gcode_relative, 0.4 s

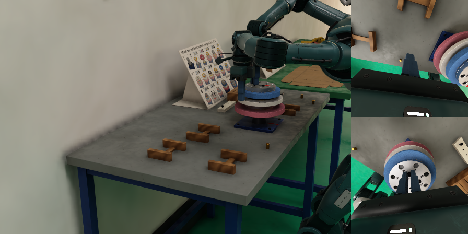R 412 53 186, 1 0 -100, 81 -59 1, 8. L 394 245 172, 0 1 -100, 1 -100 -1, 0. Base. Camera -166 1730 620, 47 -83 -31, -88 -48 -3

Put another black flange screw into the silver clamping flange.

T1 G91 G1 X0.2 Y-0.1 Z0.3 A0.7 B0.2 C-47.8 S0.3
T2 G91 G1 X0.0 Y0.0 Z0.0 A0.0 B0.0 C0.0 S1.1
